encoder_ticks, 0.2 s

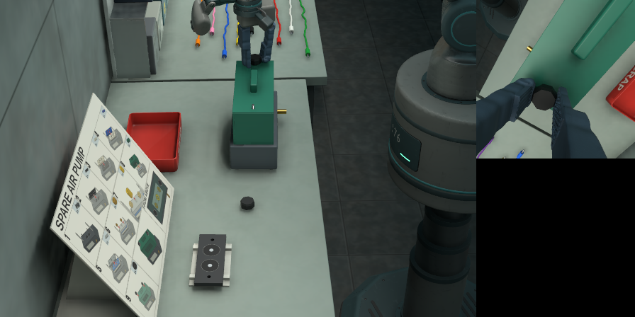R joints 30 27 112 0 41 60, 462 -251 176, 0 -1 -100, 100 1 0, 29. Torso joints 264. Camera 965 1348 1146, -22 -77 -60, -95 30 -2
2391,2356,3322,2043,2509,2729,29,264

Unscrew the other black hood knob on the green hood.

2385,2351,3329,2044,2512,2387,0,264
